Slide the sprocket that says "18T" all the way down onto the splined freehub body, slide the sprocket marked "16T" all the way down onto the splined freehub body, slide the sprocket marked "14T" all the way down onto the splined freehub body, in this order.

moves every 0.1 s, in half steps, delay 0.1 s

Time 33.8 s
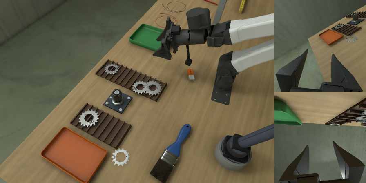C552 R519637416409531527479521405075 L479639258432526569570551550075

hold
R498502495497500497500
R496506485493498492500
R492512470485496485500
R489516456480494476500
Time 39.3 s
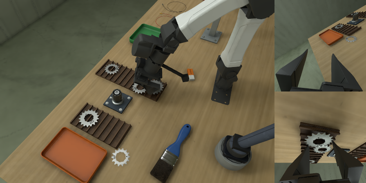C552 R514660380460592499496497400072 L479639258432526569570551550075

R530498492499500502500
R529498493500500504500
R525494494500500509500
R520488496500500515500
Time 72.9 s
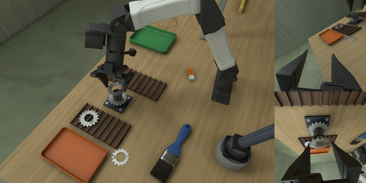C552 R481644364483585450595501470068 L479639258432526569570551550075

R501524498497500503500
R501522498497500501500
R498514499
R500510500498500499500
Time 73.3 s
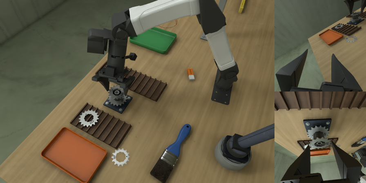C552 R482649364483584449595501470068 L479639258432526569570551550075

R502510501
R504512502501500498500
R505514502502500496500
R505516504
R505516502
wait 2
R507518508503500493500
R508518510502500490500
R505514504500498491500
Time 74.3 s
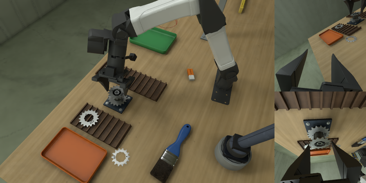C552 R482650364483584449595501470068 L479639258432526569570551550075

R500512500498498495500
R505512504502502496500
R512510508506504496500
R508510506506502501500
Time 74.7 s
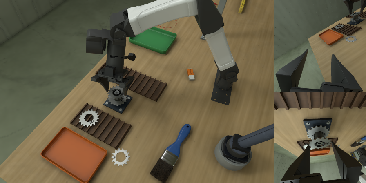C552 R481649364484584448596500470068 L479639258432526569570551550075

R502508501505502502500
R506510507503500497500
R508506512500500491500
R505504504497500492500
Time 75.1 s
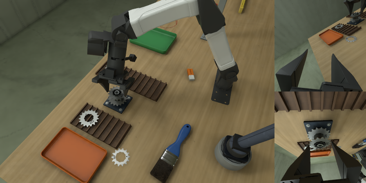C552 R481651364483585450595502470068 L479639258432526569570551550075

R502502501496502494500
R505500502502502496500
R509500504505502498500
R505498504505500502500
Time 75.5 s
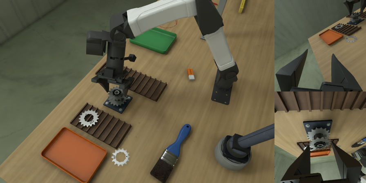C552 R482651364485584448595499470068 L479639258432526569570551550075

R500496500504498506500
R501500503502500501500
R504504506500502496500
R505504504500502496500
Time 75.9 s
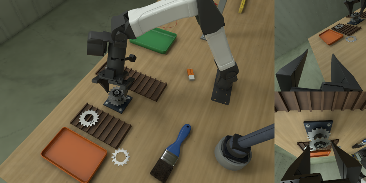C552 R481651364483585449595501470068 L479639258432526569570551550075

R505506504500502496500
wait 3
R505510502501500498500
R504516502
R503520503
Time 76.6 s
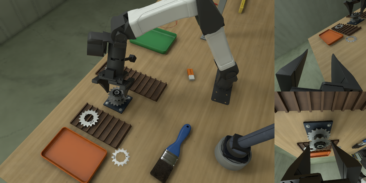C552 R482652364484585449595501470068 L479639258432526569570551550075

R503520503501502498500
R503522503
R502522505500500500500
R502516505
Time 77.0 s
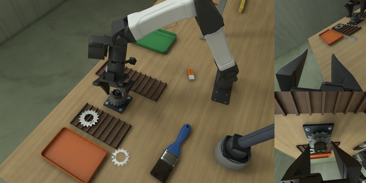C552 R482655364483585449595501470068 L479639258432526569570551550075

R502514501501502498500
R503512499501502498500
R503512503499500497500
R503512503
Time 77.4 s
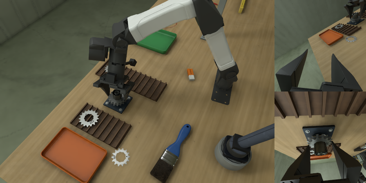C552 R482657364483584449595501470068 L479639258432526569570551550075

hold
R504508500501500498500
R504508502
R503508503501500498510
R502506501
R500502500500500500500
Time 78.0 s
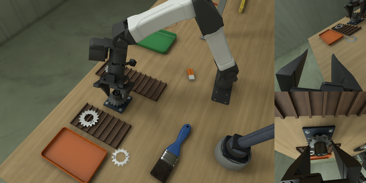C552 R482657364483584449596501470074 L479639258432526569570551550075

R498498499
R499494502499500502500
R498494499
R499494497
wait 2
R497478501
R497460501498500504500
R498444499
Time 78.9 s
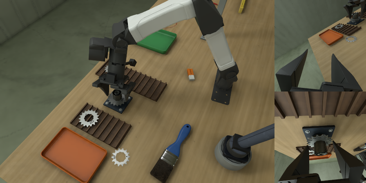C552 R482656364483584449595501470075 L479639258432526569570551550075

R500436496501502503500
R500446485505510494500
R504462477509522484500
R507478466511530481500
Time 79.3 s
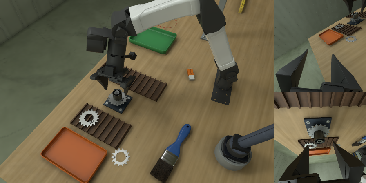C552 R481646363482585450595501468075 L479639258432526569570551550075

R508490462513532482500
R507498459513534482500
R505502459514536484500
R505504459513536486500
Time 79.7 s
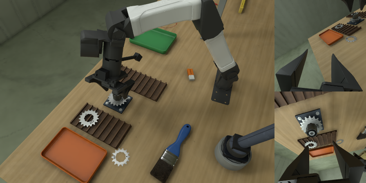C552 R483643356483590460585493448075 L479639258432526569570551550075

R508504458512536488500
R506506457511538490500
R507508455512538492500
R505508454511538494500
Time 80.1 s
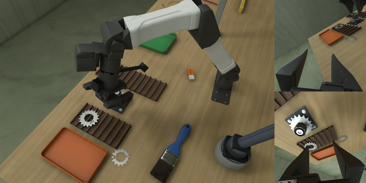C552 R484644346482595473566492425075 L479639258432526569570551550075

R505508454511538496500
R504510456510540498500
R506512457510540498497
R504514456508540501500
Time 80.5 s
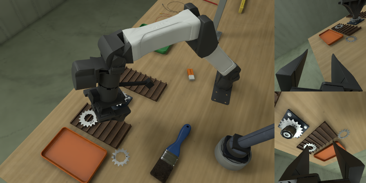C552 R484645338479596484547495412075 L479639258432526569570551550075

R505516454509538504500
R505516454508538506500
R502516452505540509500
R501518454504540511500
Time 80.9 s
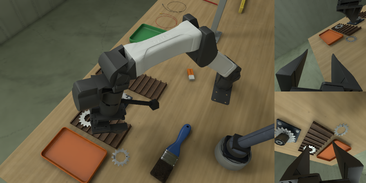C552 R485647329474596495522501403072 L479639258432526569570551550075

R503520455504538511500
R504522458501538512500
R505526459501538513500
R505528460500536515500
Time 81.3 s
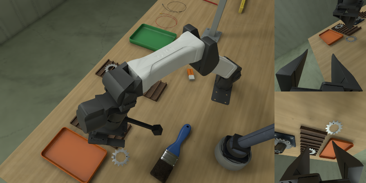C552 R486650321467594505495503400072 L479639258432526569570551550075

R504532462499536517500
R502530466498536519500
R502528470495534520500
R501522478495524515500
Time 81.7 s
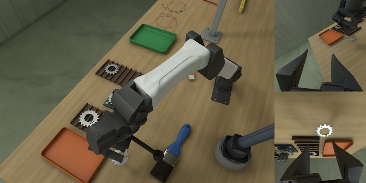C552 R487655313458590513470500405072 L479639258432526569570551550075

R500520489497514507500
R498516495
R497516497501502503500
R500514500
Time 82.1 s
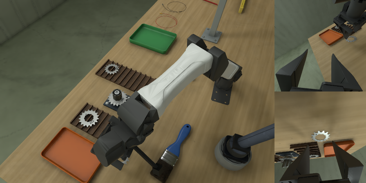C552 R487660310455588516460496409072 L479639258432526569570551550075

R500510500
hold
hold
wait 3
R505518494499500497500
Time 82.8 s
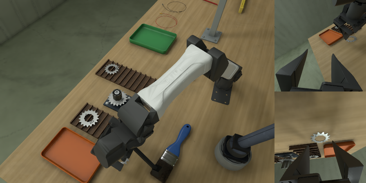C552 R487661310454587517460496409072 L479639258432526569570551550075

R509526489497500497500
R508524493497500497500
R503520497
hold
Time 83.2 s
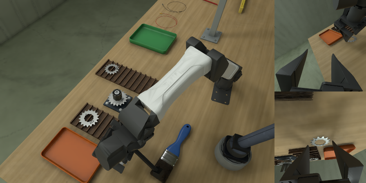C552 R488663309455588515460495409072 L479639258432526569570551550075

R506516496500500496500
R523544508506500487500
R541572516511498476500
R542576523513498475500
R544576520512498477494
hold
R544578524513498475494
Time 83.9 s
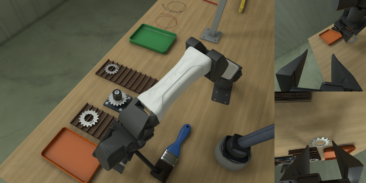C552 R488664309455588515459495409066 L479639258432526569570551550075

hold
R541576525513498475494
hold
R545576522513498475494
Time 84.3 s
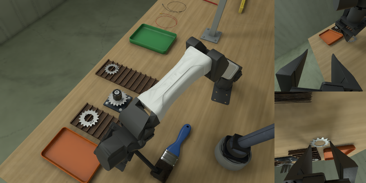C552 R488664309456588515459495409058 L479639258432526569570551550075

hold
R543576521513498475494
hold
R541576525513498475494
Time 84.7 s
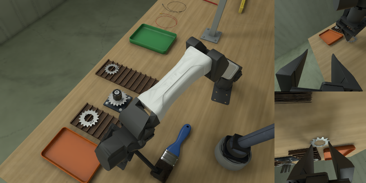C552 R488664309456588515459495409048 L479639258432526569570551550075

hold
R543576521513498475494
hold
R542576523
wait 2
R530546516509498484500
R519518506505500494500
R510502502503500497500
R503490499502500501500
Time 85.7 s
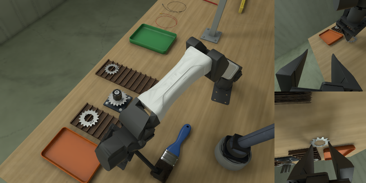C552 R488664308455588515459495409047 L479639258432526569570551550075

R502482496499500502500
R500476489
R506470487499500502500
R508462486500498500500
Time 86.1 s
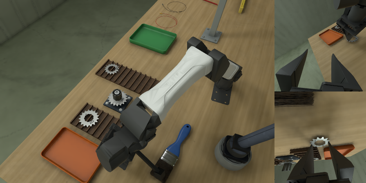C552 R489662308455588516459496409047 L479639258432526569570551550075

R502460501499488497500
R492466518497476492500
R493476525498466490500
R489482530497464492500
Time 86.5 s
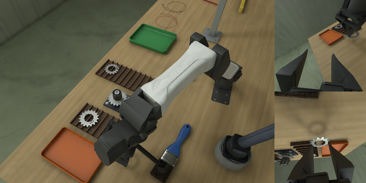C552 R489655309457590510469496405047 L479639258432526569570551550075

R488484532495464496500
R486484531495464498500
R486486531496462500500
R484490530495462502500
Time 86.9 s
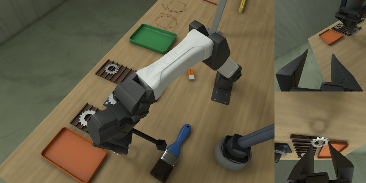C552 R487654316460592498493495400047 L479639258432526569570551550075

R486494531497464503500
R486496531496464505500
R486498531495462506500
R486498531494462508500
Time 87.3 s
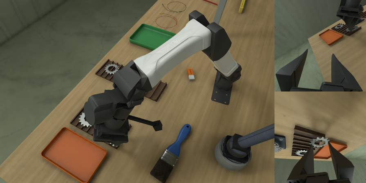C552 R484654323461591485522493403047 L479639258432526569570551550075

R485500528496464509500
R486502527497464512500
R487506525496464514500
R489508524496466514500
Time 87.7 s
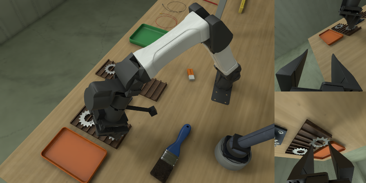C552 R482655328460588475543493410047 L479639258432526569570551550075

R493508516497474512500
R494504508499484508500
R497502503498490505500
R497500503498494505500
